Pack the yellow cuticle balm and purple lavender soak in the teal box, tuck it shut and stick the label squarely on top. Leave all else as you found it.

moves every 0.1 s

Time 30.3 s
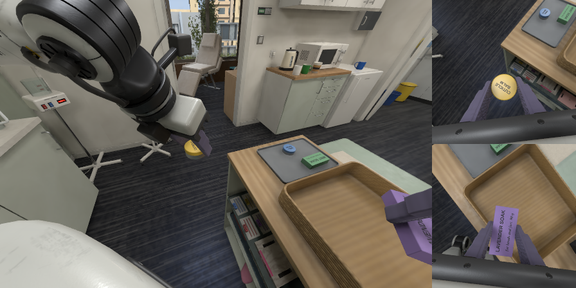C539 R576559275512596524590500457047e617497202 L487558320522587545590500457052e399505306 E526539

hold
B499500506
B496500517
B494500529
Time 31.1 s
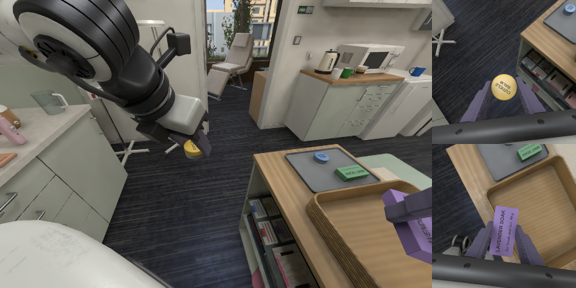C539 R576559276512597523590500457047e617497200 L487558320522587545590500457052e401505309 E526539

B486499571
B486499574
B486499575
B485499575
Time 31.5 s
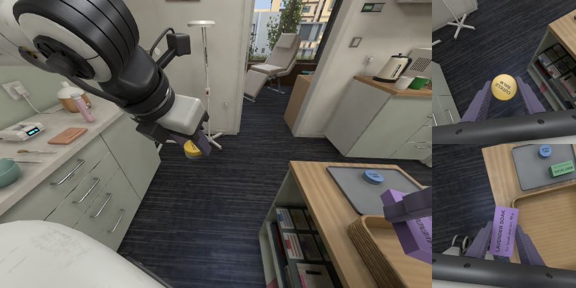C539 R576559276512597523590499457047e617497203 L487558320522586545590500457052e399505306 E526539

R500499500 B486499572
B487499567
B488500561
B489500553
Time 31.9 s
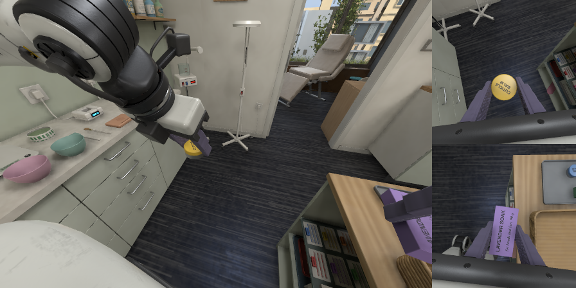C539 R576559276512597523590499457047e617497201 L487558320522586545590500457052e401505308 E526539

R500500499 B491500544
B494499533
B496499521
R501500500 B498500509
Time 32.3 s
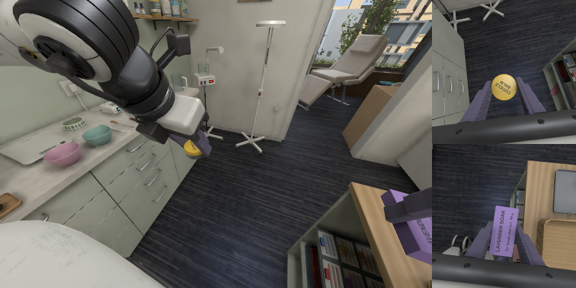C539 R576559276512596524590499457047e617497202 L487558320522586545590500457052e399505306 E526539

L501500500 B495501500
B486500493
B474500487
B463501483
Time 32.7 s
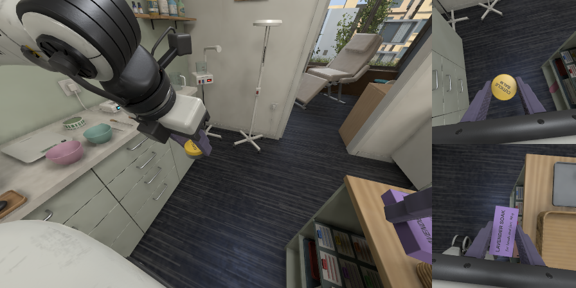C539 R576559275512597523590500457047e617497205 L487558320522587545590500457052e399505307 E526539

B454501479
R500499499 L500499499 B446501475
B440501472
R500499498 L500499499 B437502470
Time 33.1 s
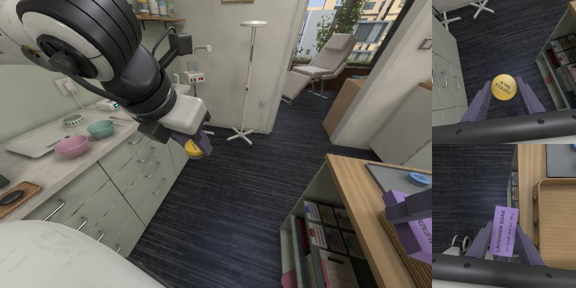C539 R576559275512597523590500457047e617497202 L487558320522587545590500457052e399505306 E526539

B437502470
B438502470
B441502472
B447501475
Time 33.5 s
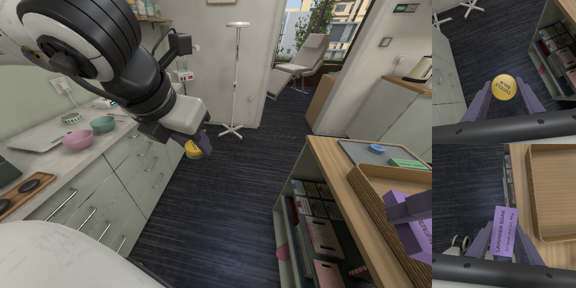C539 R576559275512596524590500457047e617497202 L487558320522586545590500457052e399505306 E526539

B454501478
B463501482
R500500502 B474500487
B486500493
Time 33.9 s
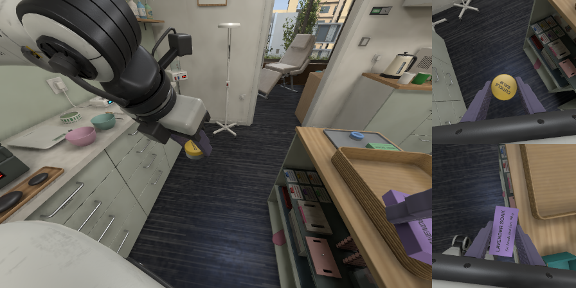C539 R576559276512596524590500457047e617497203 L487558320522586546590500457052e400505307 E526539

B495500497
B500500495
B501500487
R500500499 B501500478
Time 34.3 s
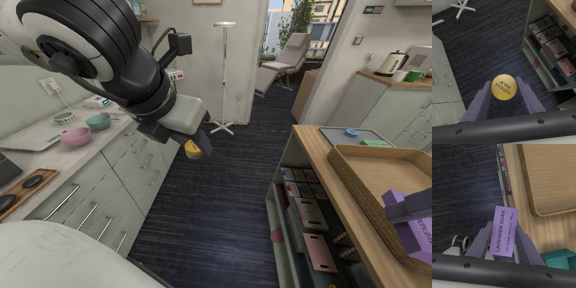C539 R576559276512596523590499457047e617497203 L487558320522587545590500457052e398505305 E526539

B500500470
B500500463
B500500456
R501500499 B500500450
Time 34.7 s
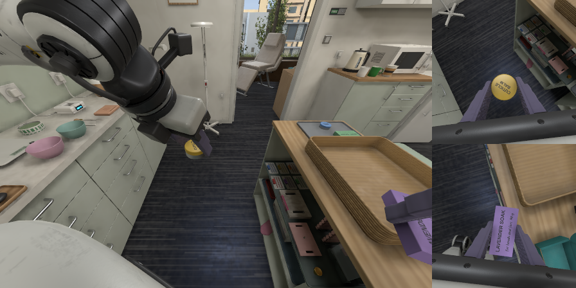C539 R576559275512596524590500457047e617497202 L487558320522587545590500457052e399505306 E526539

L501500500 B500500444
R500499499500501500500 B501500438
B501500433
R500500500 B501500429
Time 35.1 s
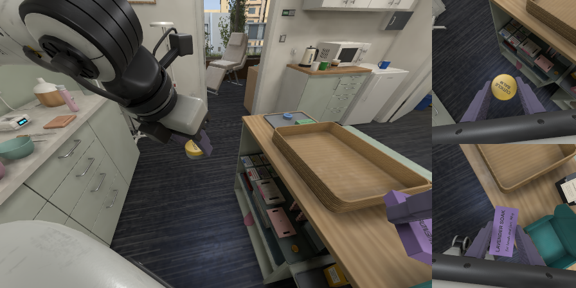C539 R576559275512596524590500456047e617497205 L487558320522587545590500457052e397505304 E526539

B501500426
B501499423
L500499500500501499500 B501499421
B501500419
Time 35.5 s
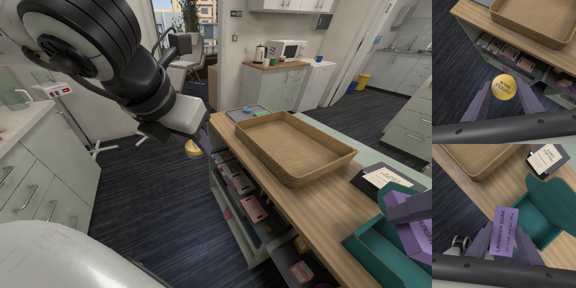C539 R576559275512596524590500456047e617497206 L487558320522587545590499456052e396505303 E526539

L500500499500500500500 B501500419
R500499500 B501500419
B501500421
B501500423
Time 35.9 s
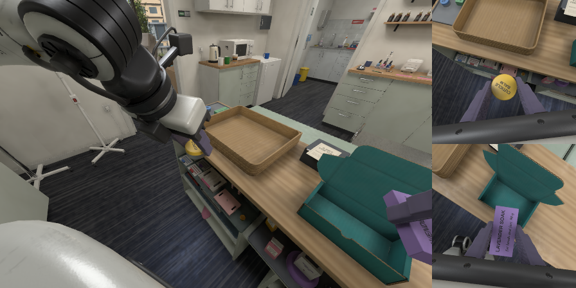C539 R576559275512596524590500456047e617497202 L487558320522587545590500456052e399505306 E526539

B501500425
B500500428
B500500433
B501500438
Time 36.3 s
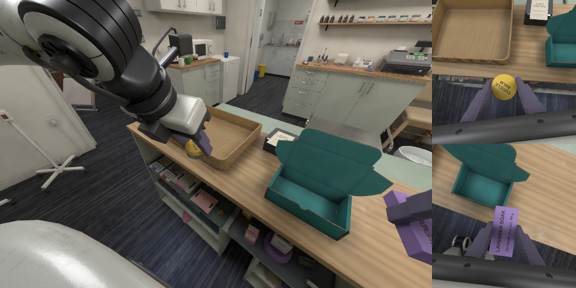C539 R576559275512596524590500456047e617497202 L487558320522587545590500457052e399505306 E526539

B501500443
B501500448
B501500455
R499500500 L499500500 B500500462
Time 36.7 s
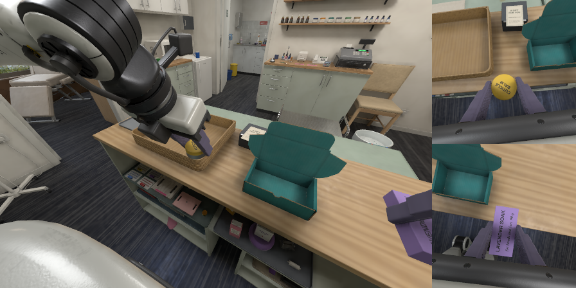C539 R576559275512596524590500456047e617497204 L487558320522587545590500457052e398505305 E526539

R499500501 B500500470
B500500477
B500500485
L499500500 B500500493
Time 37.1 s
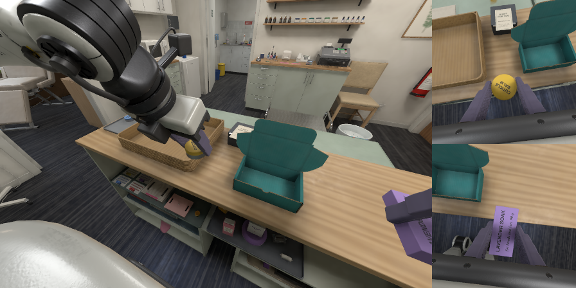C539 R576559275512596524590500456047e617497202 L487558320522587545590500457052e399505306 E526539

R499499500500499500500
hold
hold
hold
E496501
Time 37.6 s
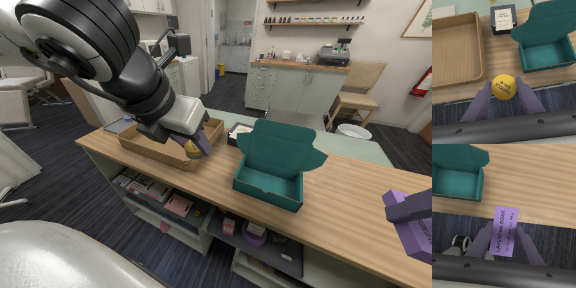C539 R576559275512596524590500457047e617497202 L487558320522587545590499457052e399505306 E526539

E477502
E447505
E420507
E411508
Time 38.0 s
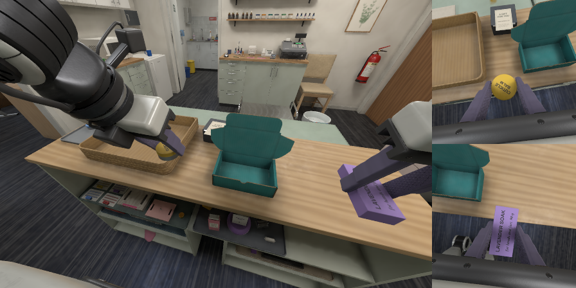C540 R563558292506596526598500479047e620497231 L466558315511587549598499479052e384505281 E512540

E425507
E454504
hold
hold
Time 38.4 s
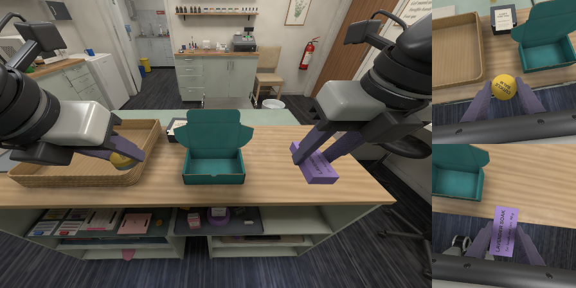C541 R549558304500596526600500500047e617496256 L449558307501587550600499499052e375504256 E500541

hold
hold
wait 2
R494502504 L500501501
R486505510 L499502502
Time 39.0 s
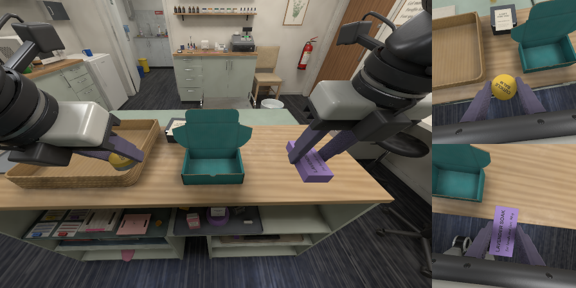C541 R548558305500596526600500500047e616496257 L449558307501587550600500500052e375504256 E500541

R476510517 L498504505
R467513523500499500500 L498506508
R463515526e465490530 L497508510
R462515527e463493529 L496509512
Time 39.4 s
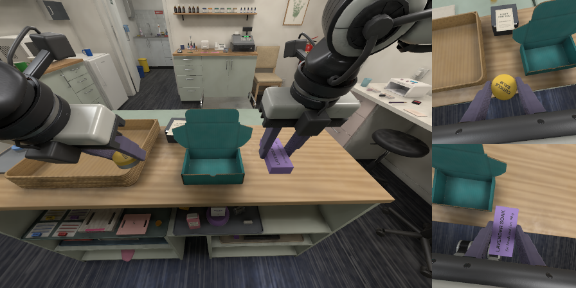C541 R532565316501597525600499501047e603491269 L448561310500587550600500500052e375506257 E500541

R462515528501499501500e463498529 L495510514
R461515528e463502528 L495511516
R462515527e462505526 L496512517
R463515527501499501500e462507523 L496512516
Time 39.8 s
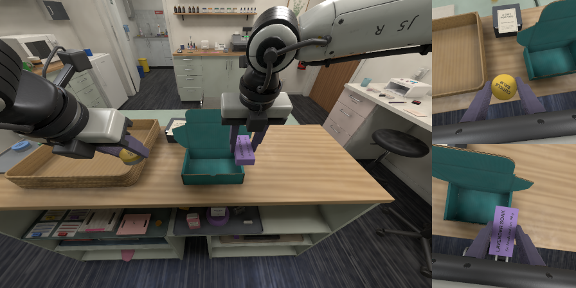C541 R515572328500597525600499502047e586492282 L446566318500587550600500500052e375509259 E500541

R467517526 L496511514
R472521524 L496509513
R482526521 L497508511
R490529518 L498506508
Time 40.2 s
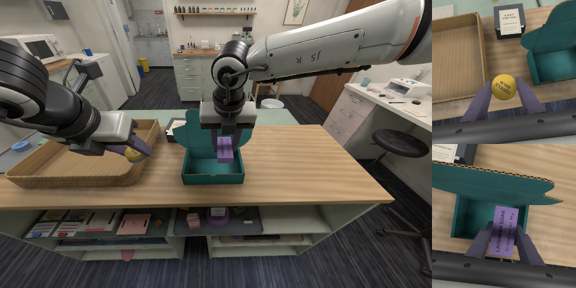C541 R505582338500597526600500502047e573498290 L444570323501587550600499500052e374512260 E500541

R497524513 L499504505
R499516507 L499502503
R500507503
hold
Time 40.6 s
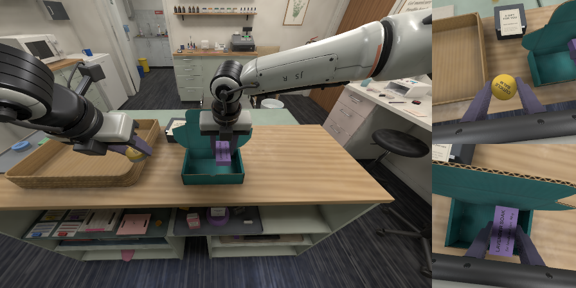C541 R504588341499597526600500502047e570502293 L444571324501587550600500500052e374513261 E500541

R501500500
hold
R500501500
R500507500
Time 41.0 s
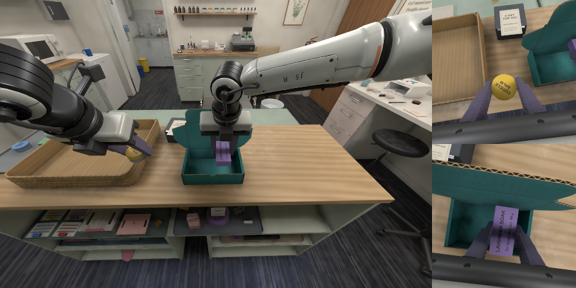C541 R504589341499596526600500502047e571502293 L444571324501587550600500500052e374513261 E500541

R500515500
R501524500500499500500
R501530500e495511506
R501529500e494511506
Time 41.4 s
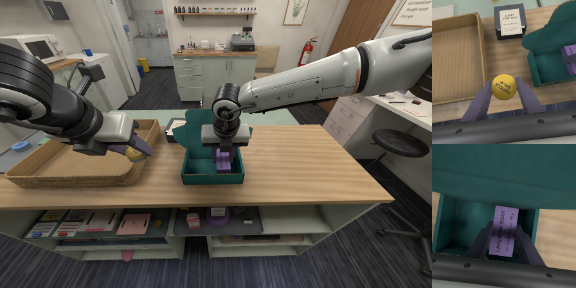C541 R505600341499597526600500503047e570507295 L444571324501587550600500500052e374513261 E500541

R500524500500500500500e495510505
R500518500
R500511500500500500514
R500505500
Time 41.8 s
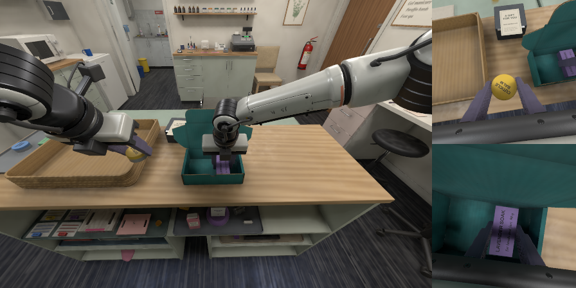C541 R505607341499597526600500503047e568510297 L444571324501587550600500500052e374513261 E500541

hold
hold
hold
hold
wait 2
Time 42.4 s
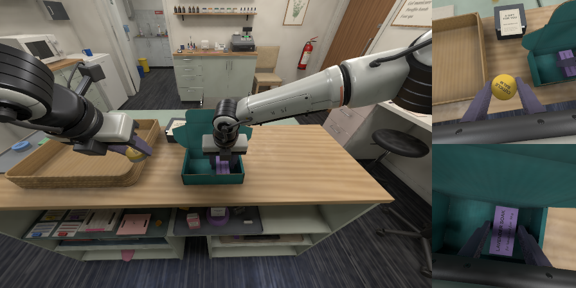C541 R505607341499597526600500503061e568510297 L444571324501587550600500500052e374513261 E500541

R500493500
R500485500
R500473500
R501464499
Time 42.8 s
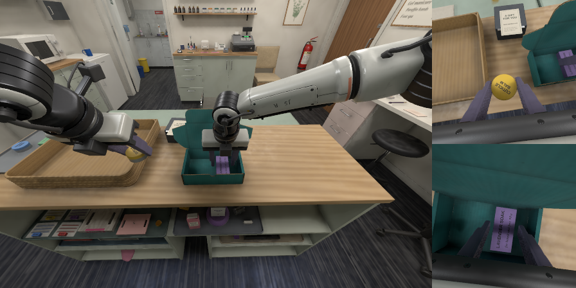C541 R505603341499597526600500503061e569507296 L444571324501587550600500500052e374513261 E500541

R505461498499499500500 L503500501
R512464496498498500503 L509501503
R524470492498496499500 L525502508
R535475489497494499505e534488483 L541504513500499500500e535481536
